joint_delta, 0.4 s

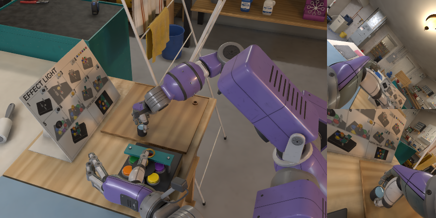R joints 145 34 -120 92 70 -77 101, 629 -205 57, 0 0 -100, 76 -65 0, 41, tips 15 19 124, 23 75 126, 6 75 126, -10 41 66. L joints 80 48 19 126 72 -81 97, 482 253 404, 47 -88 -8, -88 -47 -4, 96, tips 15 12 123, 21 -106 124, 4 -106 125, -13 -107 122. Torso joints 327. Base. Camera 210 722 986, 26 -72 -64, -94 -33 -1

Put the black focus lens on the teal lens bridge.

R491499497499493506507476t502520496i499489498m500490497r500500497 L499500500500500500499500 B500500500
